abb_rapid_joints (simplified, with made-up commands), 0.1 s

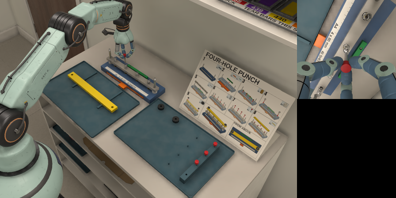R joints -16 60 48 -2 68 16, 656 184 148, 0 -1 -100, 100 1 0, 10, tips 0 -14 146, 12 6 146, -10 6 146. Torso joints 319. Base. Camera -129 -757 1125, 49 48 -73, 70 -71 0
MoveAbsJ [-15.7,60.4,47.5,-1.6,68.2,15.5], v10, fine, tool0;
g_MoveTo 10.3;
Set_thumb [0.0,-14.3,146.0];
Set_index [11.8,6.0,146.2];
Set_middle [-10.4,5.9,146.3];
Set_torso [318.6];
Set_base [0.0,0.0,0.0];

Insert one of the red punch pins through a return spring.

MoveAbsJ [-15.8,60.0,48.5,-1.9,67.3,15.6], v40, fine, tool0;
g_MoveTo 0.0;
Set_thumb [0.0,-2.4,140.1];
Set_index [-3.4,-2.7,137.0];
Set_middle [5.1,-2.9,136.5];
